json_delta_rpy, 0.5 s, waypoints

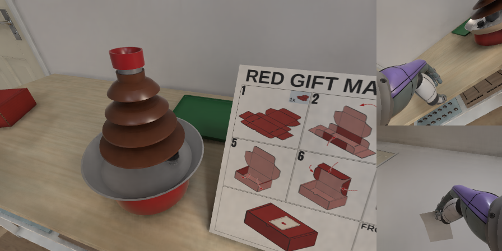R 504 -262 1209, 87 33 -37, 35 10 93, 0, tips 15 43 123, 20 54 124, 4 53 125, -13 51 121. L 339 498 873, 9 -2 -100, -98 18 -9, 31, tips 15 -24 124, 21 -70 125, 4 -70 125, -13 -71 122. Base. Camera 230 12 1104, 80 11 -60, 13 -99 0

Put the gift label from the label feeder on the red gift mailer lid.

{"right": {"position": {"x": 0.3, "y": -0.1, "z": -0.1}, "rotation": {"roll": -0.6, "pitch": -0.1, "yaw": -0.6}, "thumb": {"thumb_x": 2.0, "thumb_y": 6.0, "thumb_z": -2.0}, "index": {"index_x": 0.4, "index_y": -4.2, "index_z": -1.5}, "middle": {"middle_x": 0.2, "middle_y": -3.4, "middle_z": -1.7}, "ring": {"ring_x": 0.5, "ring_y": 0.5, "ring_z": 0.8}}, "left": {"position": {"x": 0.0, "y": 0.1, "z": -0.1}, "rotation": {"roll": 0.2, "pitch": 0.0, "yaw": -0.4}, "thumb": {"thumb_x": -0.1, "thumb_y": 0.3, "thumb_z": 0.0}, "index": {"index_x": 0.0, "index_y": -0.4, "index_z": 0.5}, "ring": {"ring_x": 0.0, "ring_y": 0.4, "ring_z": 0.0}}, "base": {"forward": 5.3, "left": 76.4, "turn_left": 0.9}}
